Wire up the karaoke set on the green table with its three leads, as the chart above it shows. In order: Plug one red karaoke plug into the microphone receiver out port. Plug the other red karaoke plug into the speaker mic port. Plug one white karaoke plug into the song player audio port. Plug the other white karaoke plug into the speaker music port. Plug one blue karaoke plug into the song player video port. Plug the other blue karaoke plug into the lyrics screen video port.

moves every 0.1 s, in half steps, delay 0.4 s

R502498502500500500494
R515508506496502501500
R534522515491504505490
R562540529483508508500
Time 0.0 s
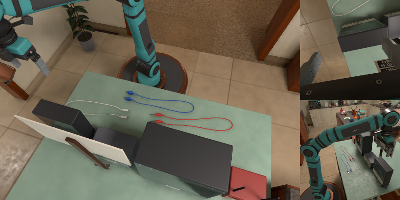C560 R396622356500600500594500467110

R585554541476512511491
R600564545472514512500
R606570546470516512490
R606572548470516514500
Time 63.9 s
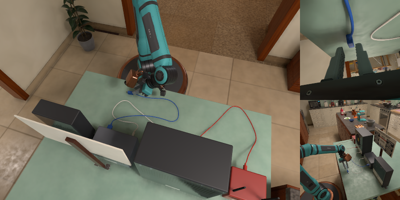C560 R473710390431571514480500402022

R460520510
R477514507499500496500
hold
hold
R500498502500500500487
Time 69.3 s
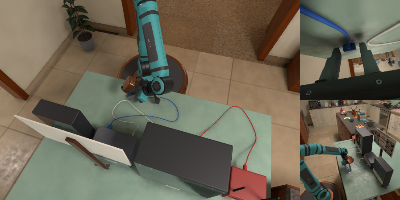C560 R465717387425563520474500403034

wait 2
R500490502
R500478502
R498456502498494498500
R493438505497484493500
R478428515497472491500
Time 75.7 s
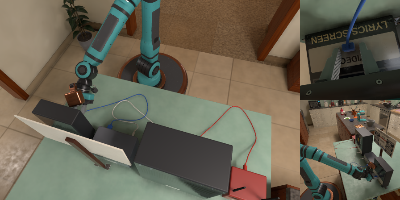C560 R404706350473557422595500468034

R531424588515500496519
R534418596515500494500
R534420596513500494521
R533422594513500496500
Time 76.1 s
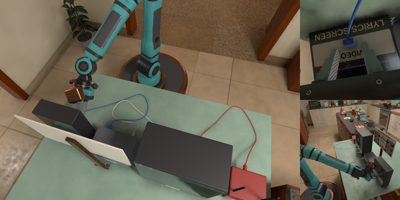C560 R406702355474560424595500468041

R530432583511500496510
R525444566509500497500
R516462545
R509480524504500499500
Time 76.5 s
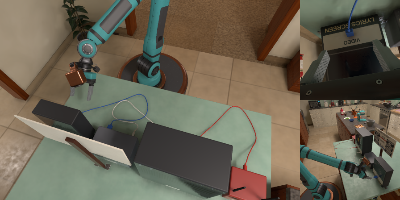C560 R411689370476567429595500468081

hold
R502496502
hold
hold
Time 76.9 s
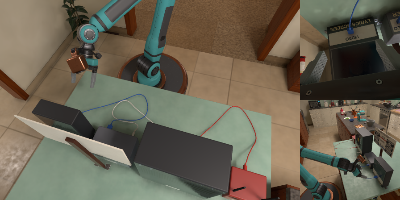C560 R415680381477570432595500468090

R500498502
hold
hold
hold
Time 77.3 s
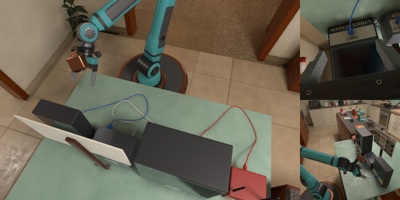C560 R415680381477571433595500468090

hold
hold
hold
hold
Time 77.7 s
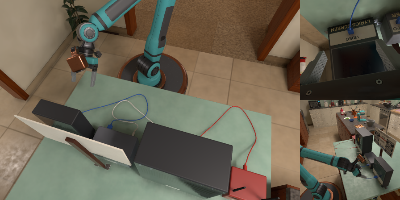C560 R415680381477571433595500468090

hold
hold
hold
hold
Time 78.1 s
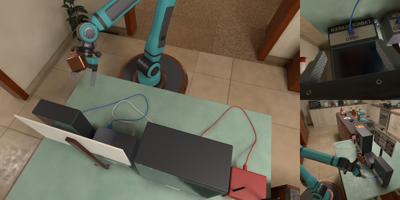C560 R415680381477571433595500468090

done
